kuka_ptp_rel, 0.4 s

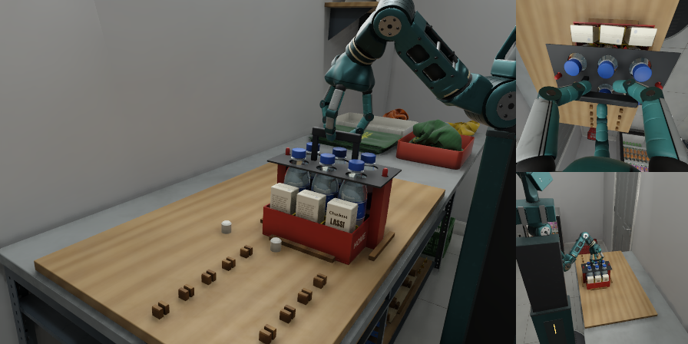R joints 54 17 114 -38 -100 -129, 264 -376 248, 6 -13 -99, 50 86 -8, 39, tips 0 -28 153, 24 14 153, -24 14 153. Torso joints 831. Base. Camera 1046 -82 434, -80 -50 -32, -54 84 3

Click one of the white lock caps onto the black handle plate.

PTP_REL {A1 5.80, A2 4.87, A3 0.22, A4 3.73, A5 -1.27, A6 -8.99}
GRIP(36.3)
SET_thumb({thumb_x 0.0, thumb_y 1.2, thumb_z 0.1})
SET_middle({middle_x 0.5, middle_y -1.0, middle_z -0.5})
